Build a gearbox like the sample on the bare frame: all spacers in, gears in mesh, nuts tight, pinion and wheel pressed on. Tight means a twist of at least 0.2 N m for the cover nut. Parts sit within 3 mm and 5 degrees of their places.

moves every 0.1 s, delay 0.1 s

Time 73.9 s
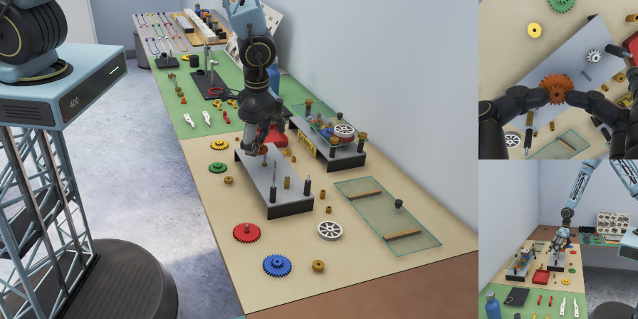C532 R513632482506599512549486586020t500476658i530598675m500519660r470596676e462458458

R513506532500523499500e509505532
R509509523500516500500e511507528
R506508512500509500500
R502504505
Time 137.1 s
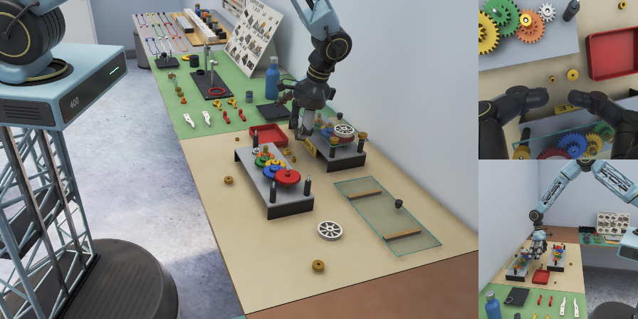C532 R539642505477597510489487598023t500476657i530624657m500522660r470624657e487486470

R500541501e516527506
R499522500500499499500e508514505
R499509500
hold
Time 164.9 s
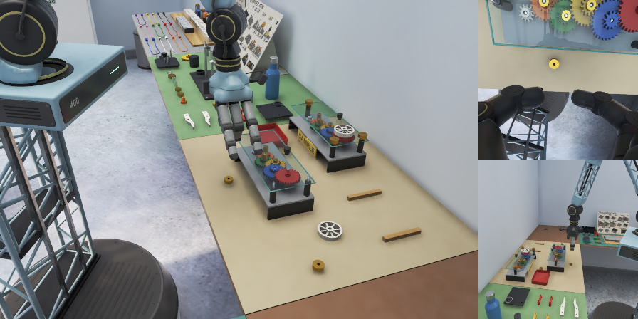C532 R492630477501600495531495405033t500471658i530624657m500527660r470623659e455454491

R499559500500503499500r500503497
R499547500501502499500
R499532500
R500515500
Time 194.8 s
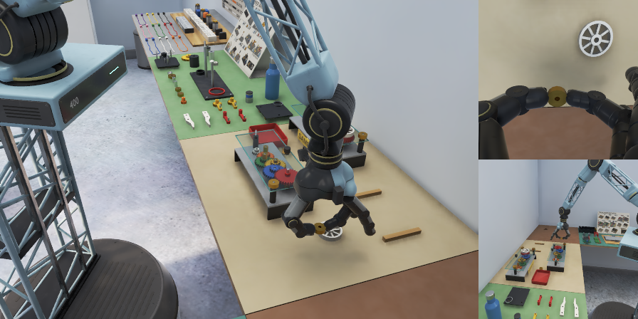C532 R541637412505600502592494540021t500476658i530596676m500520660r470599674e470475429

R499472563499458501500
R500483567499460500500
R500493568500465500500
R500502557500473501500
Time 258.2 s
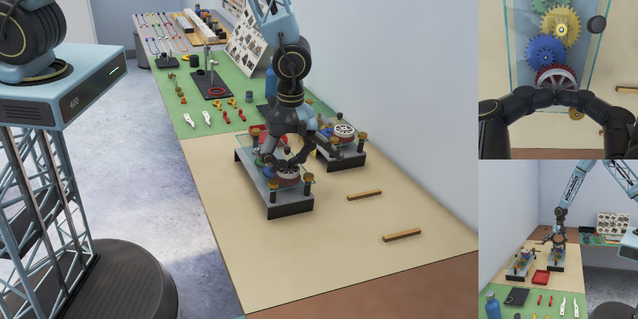C532 R529634457505600502593494536000t500485658i530625657m500507660r470624657e469464459

R499508500t500505500
R500510500
R500511500t500503501
R501512500t500503501
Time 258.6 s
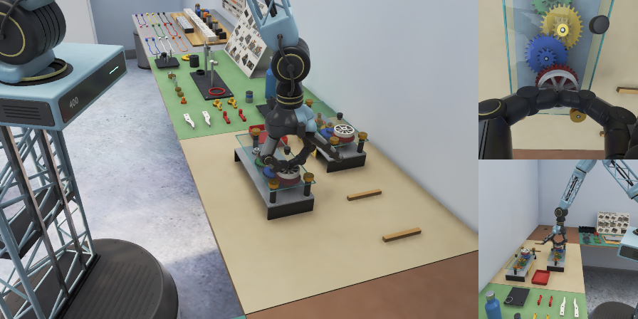C532 R529635457505600502593494536000t500488656i530625657m500508659r470624657e470465459

hold
R501510501
R501506501t500502502
R501501501
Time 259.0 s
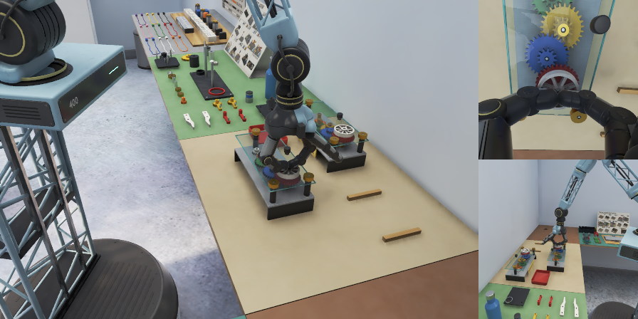C532 R529635457505600502593494536000t500489656i530625657m500508659r470624657e469465459

R501495500t500500501m500501501e497497504
R501489500t500504498i500499501m500491496r500498502
R500483500t500512492i500495504m500480486r500494505
R500483500t500518487i500492507m500471478r500493506
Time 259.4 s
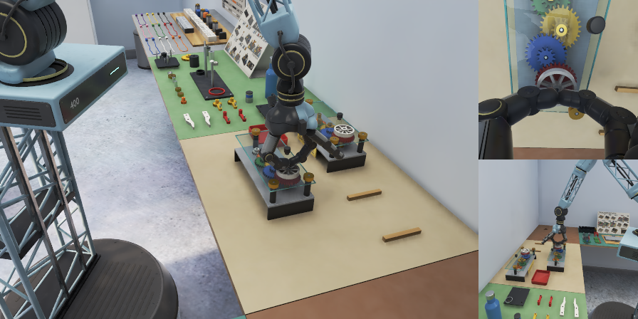C532 R529631457505600502593494536000t500489657i530623659m500507659r470623659e467462460

R500490500t500517488i500492506m500473479r500492506
R500497500i500492506m500473480r500492506
Rt500516489i500492506r500492506
Ri500492505r500492505
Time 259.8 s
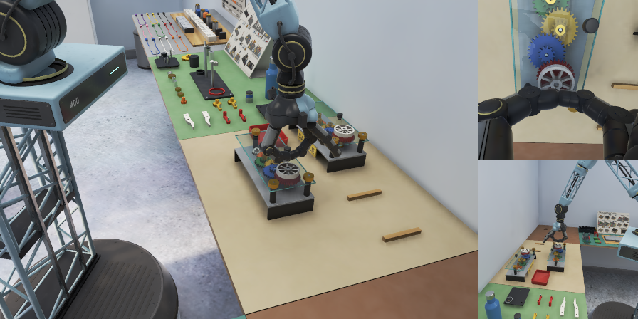C532 R529629457505600502593495536000t500490656i530613666m500506659r470613667e465461460

Rt500514491i500492505m500477483r500492505
R500496500t500510493i500492505m500482488r500492505
R500490500t500507495i500492504m500486491r500492504
R498480500t500499500i500499501m500496499r500499501
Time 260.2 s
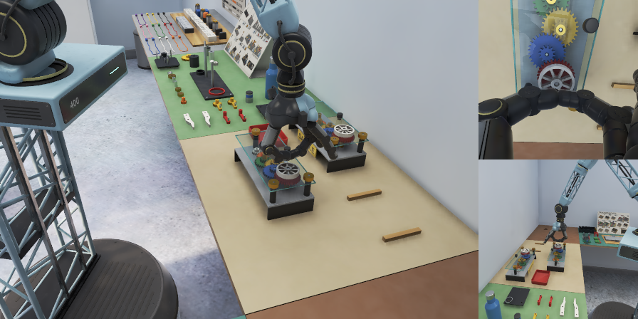C532 R529627457505600502593495536000t500489657i530603673m500506659r470603673e464460460

R496473500t500477515i500512492m500522514r500512492
R491466501t500456518i500516489m500543517r500522485
R484462501t500456515i500515490m500549515r500519486
R476462502i500513490m500533507
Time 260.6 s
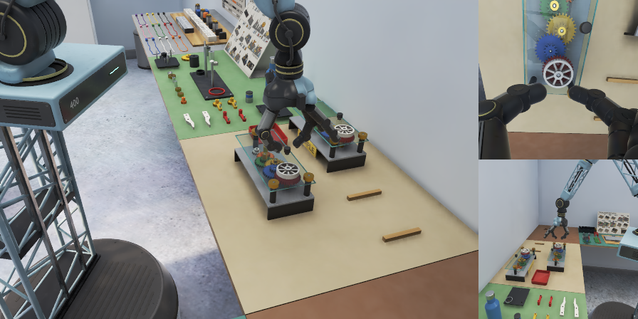C532 R526614457505600502593494536063t500456674i530616664m500542676r470621661e454451461

R470465502t500486502r500504496
R465471503
R461477504t500499499m500501500r500501499
R462484504m500499500
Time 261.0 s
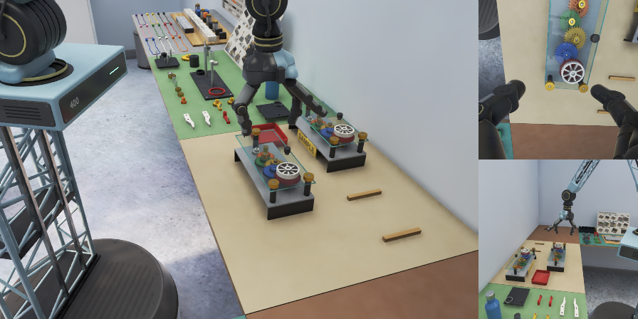C532 R512601458506600502593494536092t500442676i530625657m500557678r470621660e437441463

R465490503
R473496502t500501500
R480499502t500501500r500503497
R489500502
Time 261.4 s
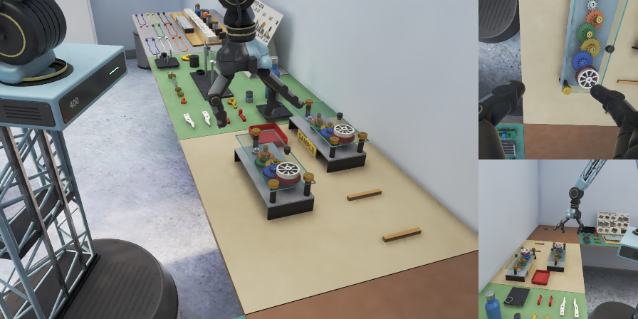C532 R500599459506600502593494536092t500441676i530625657m500556678r470623659e428437464

hold
R500500500
hold
hold
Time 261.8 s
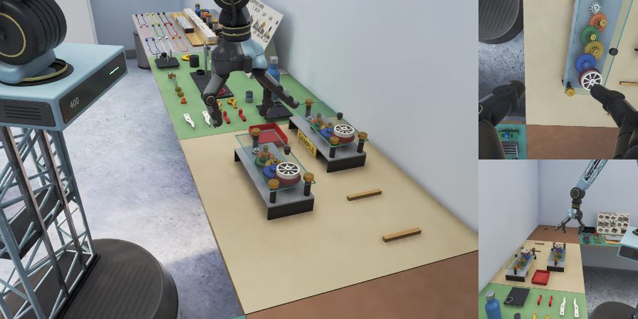C532 R499599459505600502593494536092t500442676i530625657m500556678r470622659e427437464

hold
hold
hold
hold
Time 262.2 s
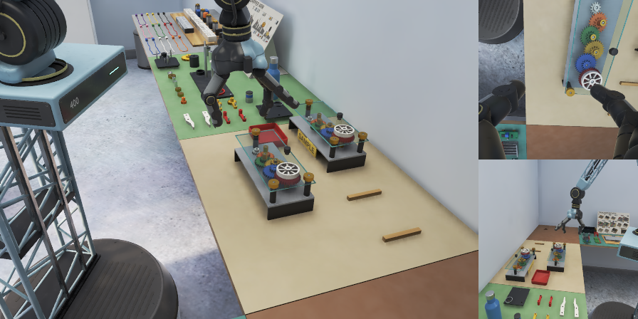C532 R499599459505600502593495536092t500442676i530625657m500556678r470622659e427437464

hold
hold
hold
hold
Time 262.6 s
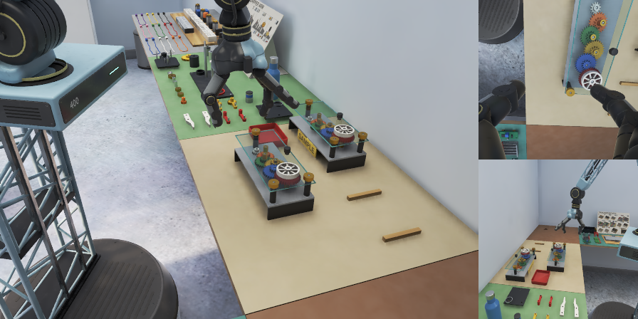C532 R499599459505600502593495536092t500442676i530625657m500556678r470622659e427437464

done
